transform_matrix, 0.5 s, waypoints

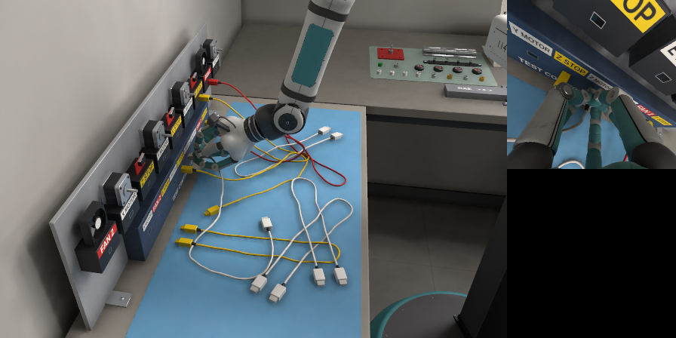R 730 -231 57, 80 -29 -52, -48 -84 -27, 8, tips 0 -9 142, 3 0 139, 7 9 143, -2 15 143, -11 -11 145. Camera 723 708 688, -10 -80 -59, -99 14 -1
matrix: 0.356 -0.480 0.802 0.730 -0.464 -0.835 -0.294 -0.231 0.811 -0.268 -0.520 0.057; gripper: 0.008; thumb: 0.000 -0.009 0.142; index: 0.003 0.000 0.139; middle: 0.007 0.009 0.143; ring: -0.002 0.015 0.143; little: -0.011 -0.011 0.145

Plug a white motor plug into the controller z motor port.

matrix: 0.289 -0.457 0.841 0.731 -0.442 -0.843 -0.306 -0.232 0.849 -0.283 -0.446 0.057; gripper: 0.000; thumb: 0.000 -0.005 0.140; index: 0.001 0.000 0.138; middle: 0.000 0.000 0.138; ring: -0.001 0.002 0.138; little: 0.000 0.001 0.137
